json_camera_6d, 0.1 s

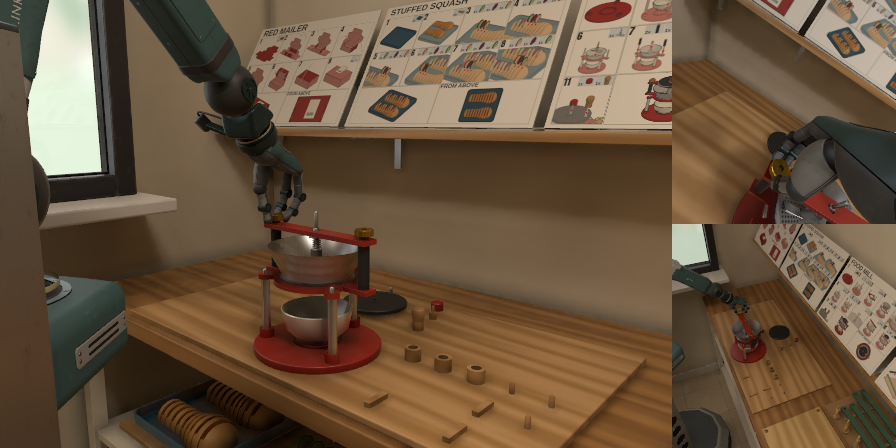R -104 -17 971, -12 94 31, 72 -13 68, 17, tips 10 29 124, 25 60 125, 6 63 125. Base. Camera 382, 0 -98 -18
{"arm": {"position": [-0.104, -0.017, 0.971], "rotation": [-0.680, -0.302, 0.668, 0.724, -0.132, 0.677], "gripper": 0.017, "thumb": [0.010, 0.029, 0.124], "index": [0.025, 0.060, 0.125], "middle": [0.006, 0.063, 0.125]}, "base": [0.000, 0.000, 0.000]}

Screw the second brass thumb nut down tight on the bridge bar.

{"arm": {"position": [-0.102, -0.016, 0.968], "rotation": [-0.603, -0.374, 0.704, 0.784, -0.118, 0.609], "gripper": 0.002, "thumb": [0.023, 0.061, 0.111], "index": [0.021, 0.045, 0.119], "middle": [0.005, 0.047, 0.117]}, "base": [0.000, 0.000, 0.000]}
